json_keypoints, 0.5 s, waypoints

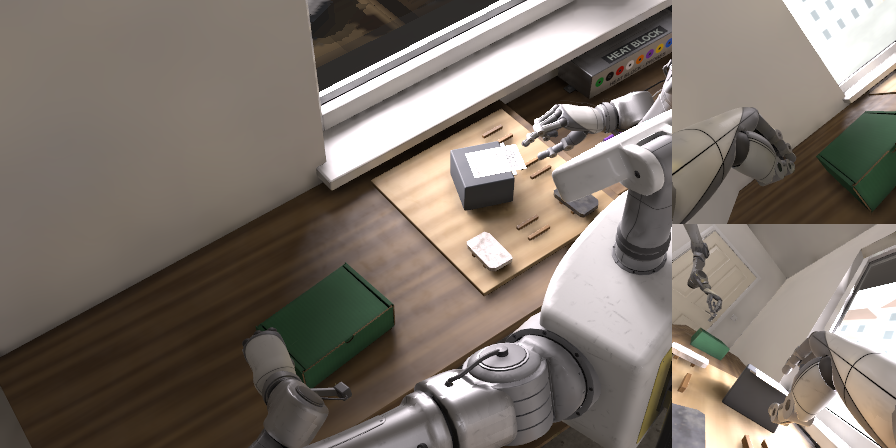R 507 -529 880, 50 64 -59, 36 46 81, 31, tips 13 18 134, 17 84 136, 7 47 80, -11 44 71. L 549 254 981, 45 -21 -87, -78 36 -50, 0, tips 17 -44 134, 25 -55 135, 7 -53 135, -11 -44 65. Base. Camera -226 805 2383, 47 -46 -75, -76 -65 -8
{"right": {"points": [447.0, -605.3, 950.0, 498.0, -540.7, 859.0, 516.4, -517.2, 900.2], "thumb": [13.3, 18.4, 134.1], "index": [16.5, 84.1, 135.6], "middle": [6.8, 46.9, 80.2], "ring": [-10.9, 43.5, 71.2]}, "left": {"points": [494.3, 279.1, 1085.1, 541.0, 257.2, 976.3, 556.7, 250.0, 986.3], "thumb": [17.5, -43.9, 133.8], "index": [25.3, -54.5, 135.2], "middle": [6.9, -53.4, 134.7], "ring": [-11.0, -44.5, 65.0]}, "base": [0.0, 0.0, 0.000]}

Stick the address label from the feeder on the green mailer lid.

{"right": {"points": [466.3, -579.4, 941.8, 521.7, -510.4, 858.8, 534.2, -494.7, 887.7], "thumb": [14.4, 26.0, 133.1], "index": [16.7, 70.1, 134.7], "middle": [7.1, 47.3, 80.4], "ring": [-10.9, 43.1, 71.4]}, "left": {"points": [494.4, 279.9, 1084.9, 541.0, 257.8, 976.1, 556.7, 250.5, 986.2], "thumb": [17.6, -46.9, 132.9], "index": [24.5, -51.6, 134.3], "middle": [6.4, -52.0, 133.9], "ring": [-11.0, -44.6, 65.0]}}
